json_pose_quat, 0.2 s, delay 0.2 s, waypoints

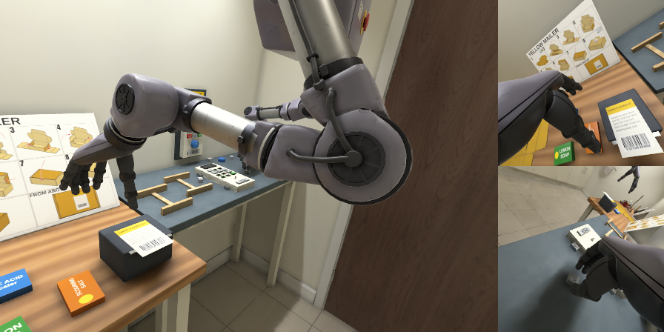R 306 -456 40, 0 0 -100, -11 99 0, 29, tips 15 25 124, 22 69 126, 5 68 126, -11 40 66, -27 38 59. L 260 300 188, 0 0 -100, -100 0 0, 96, tips 15 12 123, 26 -105 124, 5 -106 125, -16 -106 122, -40 -102 103. Base. Camera -161 618 443, 38 -87 -32, -89 -43 13
{"right": {"position": [0.306, -0.456, 0.040], "rotation": [0.000, -0.057, 0.998, 0.002], "gripper": 0.029, "thumb": [0.015, 0.025, 0.124], "index": [0.022, 0.069, 0.126], "middle": [0.005, 0.068, 0.126], "ring": [-0.011, 0.040, 0.066], "little": [-0.027, 0.038, 0.059]}, "left": {"position": [0.260, 0.300, 0.188], "rotation": [0.000, -0.707, 0.707, 0.000], "gripper": 0.096, "thumb": [0.015, 0.012, 0.123], "index": [0.026, -0.105, 0.124], "middle": [0.005, -0.106, 0.125], "ring": [-0.016, -0.106, 0.122], "little": [-0.040, -0.102, 0.103]}, "base": [0.000, 0.000, 0.000]}

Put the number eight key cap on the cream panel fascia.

{"right": {"position": [0.306, -0.456, 0.039], "thumb": [0.015, 0.025, 0.125], "index": [0.022, 0.068, 0.126], "middle": [0.005, 0.069, 0.125]}}
